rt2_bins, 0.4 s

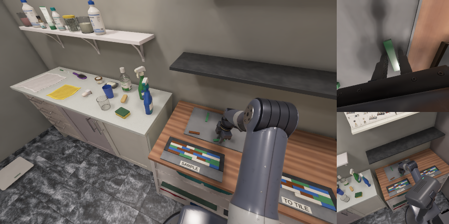R 586 73 842, 0 1 -100, -91 -42 0, 25. Base. Camera 17 187 1535, 67 29 -69, 40 -92 0

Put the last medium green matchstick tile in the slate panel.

0 128 128 128 128 128 128 255 128 128 128
